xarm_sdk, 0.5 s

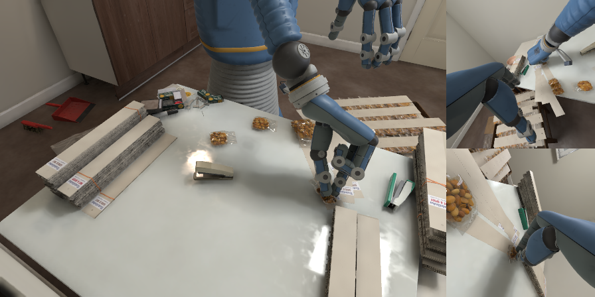R 1004 -103 30, 53 -27 -80, 44 90 -1, 0, tips 20 58 198, 31 80 199, 11 72 102, -19 68 91. L 679 91 214, 0 0 -100, -100 0 0, 154, tips 27 17 196, 37 -167 198, 7 -168 200, -22 -169 194. Camera 1336 -459 567, -69 18 -70, 26 97 -1
right.set_servo_cartesian([1003.5, -103.4, 30.2, -179.4, 36.5, 154.4])
right.set_gripper_position(0)
right.move_thumb(20.1, 58.1, 198.4)
right.move_index(31.3, 80.1, 199.4)
right.move_middle(10.9, 71.6, 102.0)
right.move_ring(-18.7, 68.3, 91.3)
left.set_servo_cartesian([679.4, 90.7, 213.9, 179.9, 0.1, -89.9])
left.set_gripper_position(850)
left.move_thumb(26.5, 17.3, 196.4)
left.move_index(37.1, -167.1, 198.5)
left.move_middle(7.1, -167.7, 199.6)
left.move_ring(-22.1, -168.6, 193.7)

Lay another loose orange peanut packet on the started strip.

right.set_servo_cartesian([1003.6, -103.6, 29.8, -179.6, 36.4, 154.4])
right.set_gripper_position(146)
right.move_thumb(26.2, 37.7, 197.7)
right.move_index(27.0, 111.9, 199.2)
right.move_middle(11.0, 69.0, 119.2)
right.move_ring(-18.7, 64.8, 106.6)
left.set_servo_cartesian([679.3, 91.0, 213.6, 179.8, 0.1, -90.0])
